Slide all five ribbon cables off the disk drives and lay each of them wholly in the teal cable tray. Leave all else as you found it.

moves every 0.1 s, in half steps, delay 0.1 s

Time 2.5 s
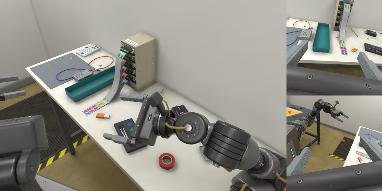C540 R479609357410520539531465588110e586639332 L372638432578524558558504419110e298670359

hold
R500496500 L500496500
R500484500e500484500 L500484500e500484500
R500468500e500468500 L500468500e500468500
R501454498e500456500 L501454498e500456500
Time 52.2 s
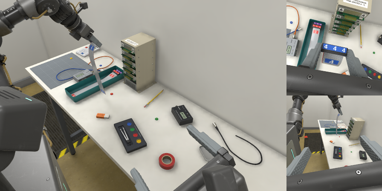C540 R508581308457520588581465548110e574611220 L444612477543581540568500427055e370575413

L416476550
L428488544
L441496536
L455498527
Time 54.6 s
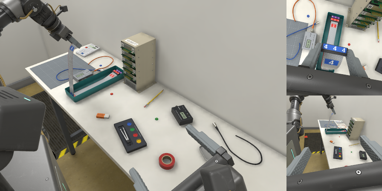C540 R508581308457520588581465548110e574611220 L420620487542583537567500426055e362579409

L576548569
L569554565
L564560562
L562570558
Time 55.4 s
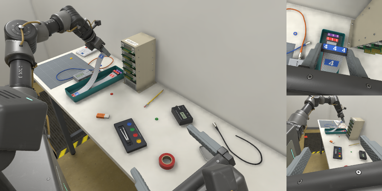C540 R508581308457520588581465547110e574611220 L449648514540584537568500426055e392586430

L546588542505500494500
L537588534505500494500
L531582528506500495500
L523574519
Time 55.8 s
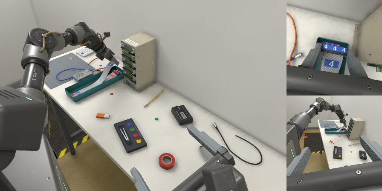C540 R508581308457520588581465547110e574611220 L457667522542582538568500426055e403596436

L516564512
L510552507
L506540505
L503522502
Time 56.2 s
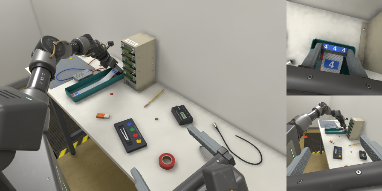C540 R508581308457520588581465547110e574611220 L460680525543581540568500426055e408604438

hold
hold
hold
hold
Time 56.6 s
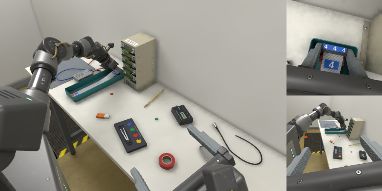C540 R508581308457520588581465547110e574611220 L461682525543581540568500426055e408606439

hold
L500500500500500500510
L500500500500500500505
hold
hold
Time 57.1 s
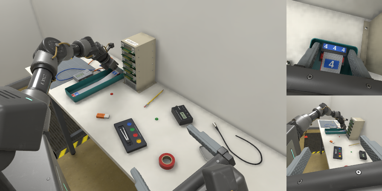C540 R508581308457520588581465547110e574611220 L461682525543581540568500426060e408606439

L498494499
L492472491
L483446483
L473422473
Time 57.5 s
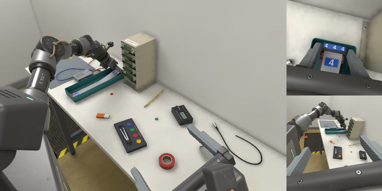C540 R508581308457520588581465548110e574611220 L460678524543581540568500426060e407605438

L465410467500500500508e435462480
L457406461e427464474
L454412458e433466473
L460424463e447468474
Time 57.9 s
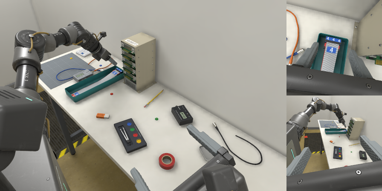C540 R508581308457520588581465548110e574611220 L453663518544581540568500426068e394596434

L471444471e466480482
L485470484
L494490495
hold
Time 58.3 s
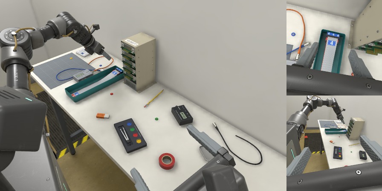C540 R508581308457520588581465548110e574611220 L447650512543581540568500426068e385592430

hold
hold
hold
hold
hold
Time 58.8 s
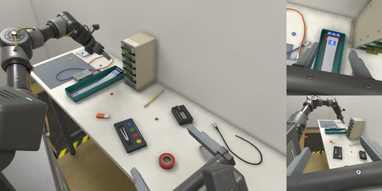C540 R508581308457520588581465548110e574611220 L447650512543581540568500426068e385592430

hold
hold
hold
hold
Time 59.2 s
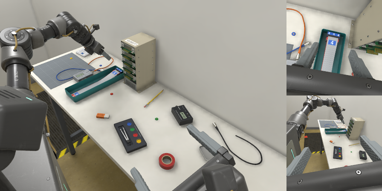C540 R508581308457520588581465548110e574611220 L447650512543581540568500426068e385592430

hold
hold
hold
hold
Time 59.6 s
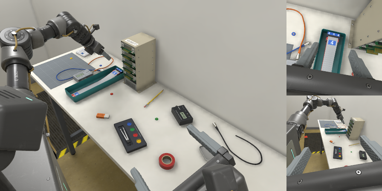C540 R508581308457520588581465547110e574611220 L447650512543581540568500426068e385592430

done
